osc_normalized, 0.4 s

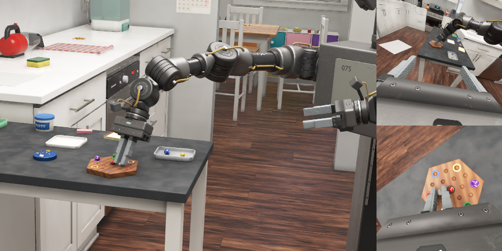R 825 -320 852, 48 13 -87, 24 -97 0, 12. L 507 74 1020, 58 -79 -22, -80 -60 4, 110. Camera 1852 1031 1426, -66 -70 -26, -73 68 5

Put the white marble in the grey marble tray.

[-0.087, 0.005, 0.205, -0.015, 0.029, 0.056, 0.84, 0.000, 0.000, 0.000, 0.000, 0.000, 0.000, -1.00]
